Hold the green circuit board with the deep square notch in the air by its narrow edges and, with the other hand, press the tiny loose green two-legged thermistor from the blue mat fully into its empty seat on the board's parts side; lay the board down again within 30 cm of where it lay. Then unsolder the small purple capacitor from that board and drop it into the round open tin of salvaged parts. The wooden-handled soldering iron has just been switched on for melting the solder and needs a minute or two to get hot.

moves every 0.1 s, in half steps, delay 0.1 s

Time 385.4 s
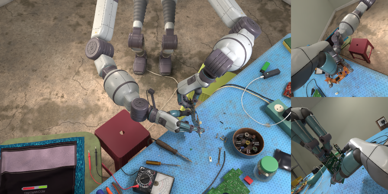C556 R554823438596524514523463410072t522494654i521619655m508554583e440836552 L545804450515598486599486507000t521454653i529435655m506440651e616793541

Rm500500496
hold
hold
Rt500533502m499498504
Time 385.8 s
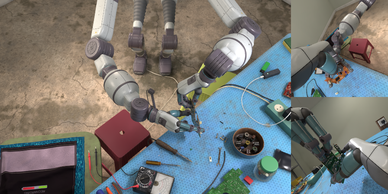C556 R554823438596524514523463410072t522495654i521619655m509554580e440836552 L545804450515598486599486507000t521453653i529435655m506440651e616793541

Rm500500508
Rm500501508
Rm500501509
Rm500500507
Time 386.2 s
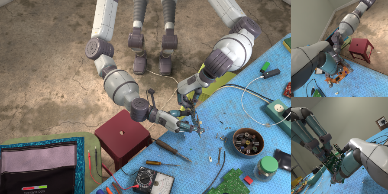C556 R554823438596524514523463410072t522495654i521619655m508554588e440836552 L545804450515598486599486507000t521454653i529435655m506440651e616793541

Rm500500506
Rm500499505
Rm500498504
hold
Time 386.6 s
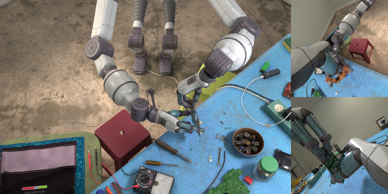C556 R554823438596524514523463410071t522495654i521619655m508553596e440836552 L545804450515598486599486507000t521454653i529435655m506440651e616793541

hold
Rm500498504
hold
Rm500499505
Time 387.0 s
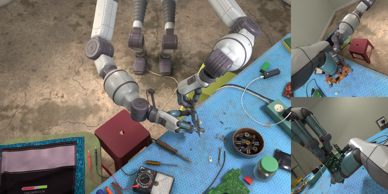C556 R554823438596524514523463410070t522495654i521619655m508551600e440836552 L545804450515598486599486507000t521454653i529435655m506440651e616793541

Rm500499505
Rm500499505
Rm500499504
Rm500499504
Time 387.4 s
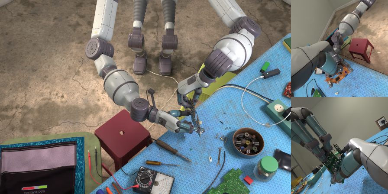C556 R554823438596524514523463410069t522495654i521619655m508549606e440836552 L545804450515598486599486507000t521454653i529435655m506440651e616793541

hold
hold
Rm500499505
hold
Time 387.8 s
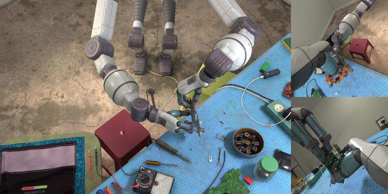C556 R554823438596524514523463410069t522495654i521619655m508548610e440836552 L545804450515598486599486507000t521454653i529435655m506440651e616793541

Rm500499505
Rm500500505
Rm500500505
Rm500500505
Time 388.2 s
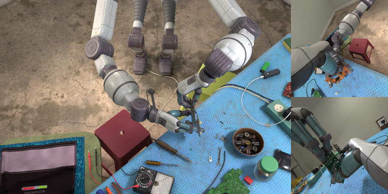C556 R554823438596524514523463410068t522495654i521619655m508547617e440836552 L545804450515598486599486507000t521454653i529435655m506440651e616793541

hold
hold
hold
Rm499500505
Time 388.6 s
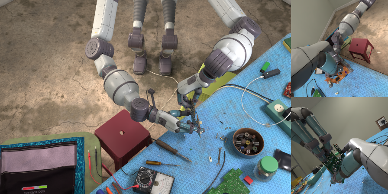C556 R554823438596524514523463410068t522495654i521619655m508547621e440836552 L545804450515598486599486507000t521453653i529435655m506440651e616793541

hold
Rm500501505 Lt502473489m502516489
Rm500501505
Rm500501505
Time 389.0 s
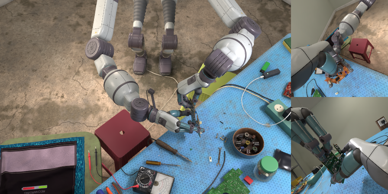C556 R554823438596524514523463410069t522495654i521619655m508548627e440836552 L545804450515598486599486507000t521453653i529435655m506440651e616793541

Rm500501505
hold
hold
hold
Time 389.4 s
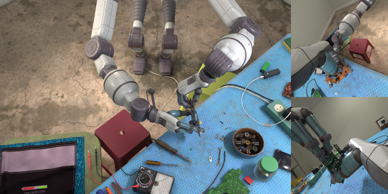C556 R554823438596524514523463410069t522495654i521619655m508549633e440836552 L545804450515598486599486507000t521453653i529435655m506440651e616793541

L504500501499502504500
L506500501497504508500
L512500502496504509500
L512498502498506514500
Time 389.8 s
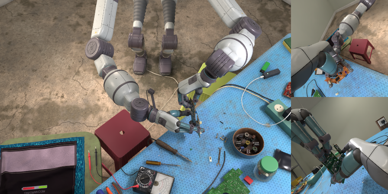C556 R554823438596524514523463410069t521495654i521619655m508549633e440836552 L546805450511598484599490506000t521453653i529435655m506440651e618795542

L514500502497506516500e524514514
L516502503497506516500
L516500503497506516500
L512500502498506514500
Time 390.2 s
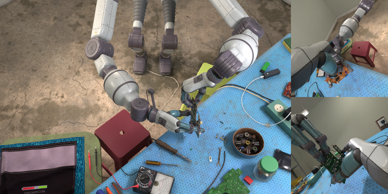C556 R554823439596524514522463410069t521495654i521619655m508549633e440836552 L548804451500598482600500501000t521453653i529435655m506440651e622799545

L510502502498504510500
L506500501499502506500
hold
hold
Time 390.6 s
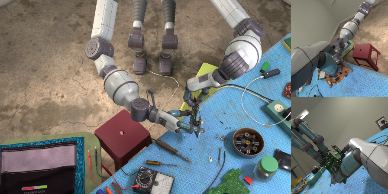C556 R554823439596524514522463410069t521495654i521619655m508549633e440836552 L550804451493598481600507499000t521453653i529435655m506440651e624801546

R498500500
hold
hold
hold
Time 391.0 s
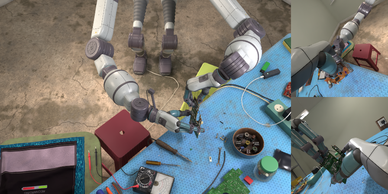C556 R554823438596524514522463410069t521495654i521619655m508549633e440836552 L550804451493598481600507499000t521453653i529435655m506440651e624801546

L500500500t501486496i500507498m501508495
Lt501500500i500501500m500501500
Lt500501500i500500499m500499500
Li500500499
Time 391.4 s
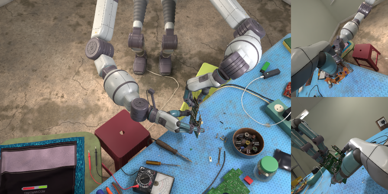C556 R554823438596524514522463410069t521495654i521619655m508549633e440836552 L550804451493598481600507499000t521455654i529434655m505439652e624801546

Lt500500499i500499499m500499499
Lt500501500i500499500
Lt500505500i500495500m500495500
Lt500508500i500489500m500488501
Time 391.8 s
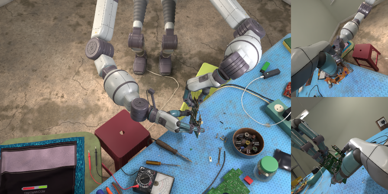C556 R554823438596524514522463410069t521495654i521619655m508549633e440836552 L550804451493598481600507499002t521456653i529432655m505437652e624801546

Lt500509500i500488500m500481502
R500500500500498500500 Lt500510500i500487500m500484502
Lt500506500i500493500
Lt501502500
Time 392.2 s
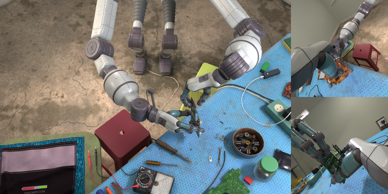C556 R554823438596524515523463410069t521495654i521619655m508549633e440836552 L550804451493598481600507499031t521468653i529416655m505417654e624801546

Li501500500
hold
Li500501500
hold
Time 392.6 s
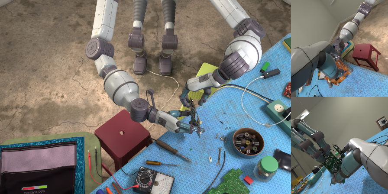C556 R554823438596524515523463410069t521495654i521619655m508549633e440836552 L550804451493598481600507499032t522468653i530416655m505416654e624801546

hold
hold
hold
L500496502
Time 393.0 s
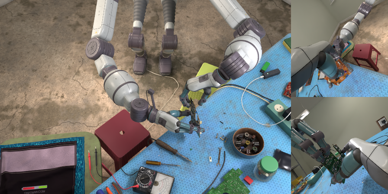C556 R554823439596524515523463410069t521495654i521619655m508549633e440836552 L550804451493598481600507499031t522468653i530416655m505416654e624801546

L500492502
L502488502
L502490502
hold
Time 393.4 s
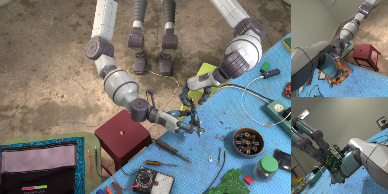C556 R554823439596524515523463410069t521495654i521619655m508549633e440836552 L550803452493598481600507499031t522468653i530416655m505416654e624800546

L500498500
hold
hold
L500490502
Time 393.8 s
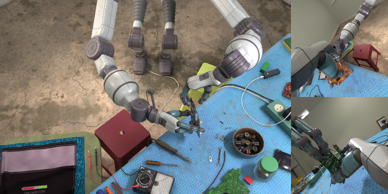C556 R554823439596524515523463410069t521495654i521619655m508549633e440836552 L550802452493598481600507499031t522468653i530416655m505416654e624800546

L501482504
L501472506
L503470507
L505468507498502502500
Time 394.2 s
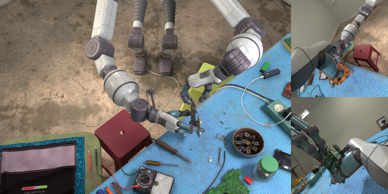C556 R554823438596524515523463410069t521495654i521619655m508549633e440836552 L550798453493598481600507499031t522468653i530416655m505416654e624797546

L509472506496504501500
R494498497500502500500 L515478507494504501500
R487494492500504498500 L517488505494506501500
R480490484502504498500 L517496505494506501500
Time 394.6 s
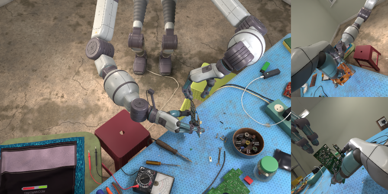C556 R553822438596524514522463410069t521495654i521619655m508549633e440836552 L553793454492597477600507496031t522468653i530416655m505416654e626796547

R473486479503506496500 L516500503494506501500
R463480471505508497500 L516500503492506501500
R453478465505510495500 L516500503492508501500
R444472460505512493500 L516500503494508501500
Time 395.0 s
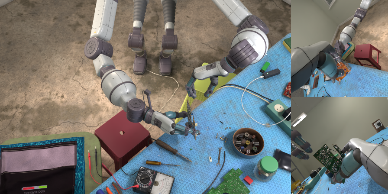C556 R547819433597521510517465408069t521495654i521619655m508549633e438834551 L556792455490596472599507491031t522468653i530416655m505416654e628798549

R443476457507512493500e481480495 L516502503494506501500e516502511
R441476455507514493500e481476493 L516502503494506501500e518502511
R441478455507514495500 L517500505491506503500
R439484455507514493500 L515500505491508503500
